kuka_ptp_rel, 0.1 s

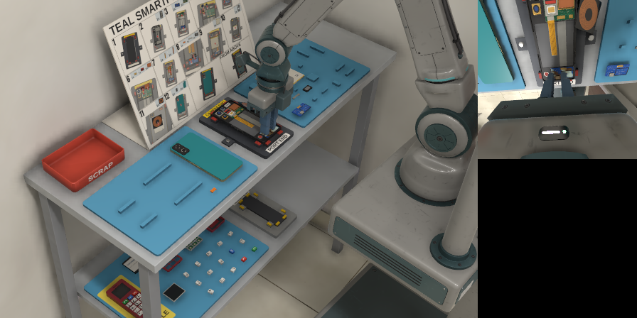R joints -11 21 9 128 -6 32 20, 424 123 45, 0 0 -100, 7 -100 0, 13. Torso joints 493. Base. Camera -347 1124 1134, 47 -55 -69, -74 -67 4

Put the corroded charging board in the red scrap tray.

PTP_REL {A1 -0.36, A2 0.61, A3 -0.31, A4 -0.30, A5 -0.12, A6 0.18, A7 0.67}
